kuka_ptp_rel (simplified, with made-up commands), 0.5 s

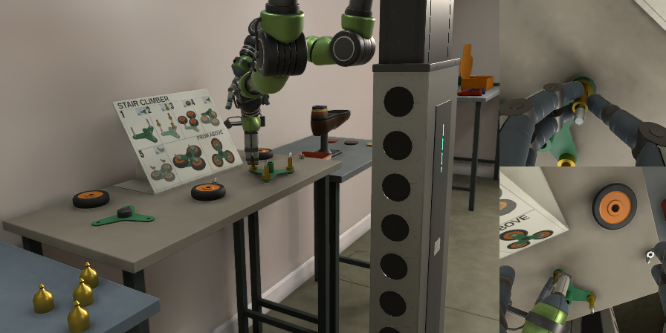R joints 7 4 103 39 -95 109, 503 -200 205, 0 0 -100, -32 -95 0, 126, tips 0 -75 146, 12 74 147, -12 74 147. L joints -41 5 75 16 -45 154, 411 -91 45, -3 4 -100, 51 -86 -5, 3, tips 0 12 145, 12 -8 147, -12 -8 147. Torso joints 820. Base. Camera -470 1143 398, 57 -79 -24, -81 -58 -4

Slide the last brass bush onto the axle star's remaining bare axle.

L: GRIP(27.4)
L: SET_thumb({thumb_x 0.0, thumb_y 15.5, thumb_z 0.7})
L: SET_index({index_x 0.0, index_y -16.8, index_z 0.6})
L: SET_middle({middle_x 0.0, middle_y -17.3, middle_z 0.1})
